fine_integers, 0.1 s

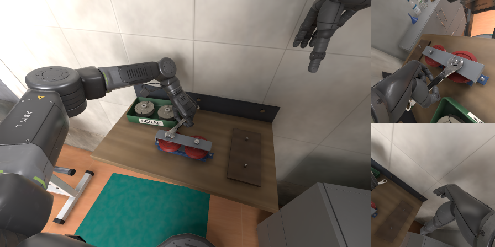R 473 -159 1264, 0 0 -100, 100 0 0, 96, tips 15 -12 123, 21 106 124, 4 106 125, -13 107 122, -28 104 102. L 510 125 935, 6 2 -100, 49 87 5, 7, tips 19 -29 109, 19 -57 106, 6 -45 63, -10 -43 56, -22 -42 51. Base. Head 14 46. Camera 84 2 1415, 66 18 -73, 24 -97 -2
47347,-15881,126378,22212,22202,17,9600,1494,-1203,12306,2111,10565,12424,394,10634,12532,-1255,10669,12162,-2815,10436,10223,50982,12480,93465,7850,29841,513,698,1868,-2895,10877,1863,-5704,10649,641,-4481,6266,-1048,-4342,5553,-2204,-4195,5053,0,0,0,2445,8015

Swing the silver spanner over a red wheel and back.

47291,-15943,126382,22210,22203,22,9600,1492,-1201,12307,2112,10562,12425,393,10631,12533,-1256,10666,12164,-2816,10434,10224,50537,11596,93494,8248,29763,502,0,1833,-3759,10332,1923,-5361,10463,643,-4485,6259,-1071,-4371,5539,-2157,-4194,5042,-3,-2,2,2445,8009
